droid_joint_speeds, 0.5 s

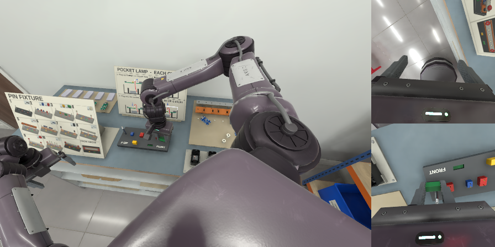R joints 92 57 -113 107 -69 -5 24, 431 -269 85, 0 0 -100, 90 43 0, 31. L joints 39 -8 1 63 -28 -104 32, 621 128 106, 0 0 -100, 0 -100 0, 110. Torso joints 776. Base. Head -49 52. Camera 106 -59 680, 40 -47 -79, -76 -65 0

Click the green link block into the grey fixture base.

[-0.11, -0.46, 0.04, -0.45, 0.06, 0.08, -0.21, 1.00, -0.01, 0.00, 0.00, 0.01, 0.00, -0.01, 0.00, 0.00, 0.000, 0.000, 0.000, 0.000, 0.00, 0.00]
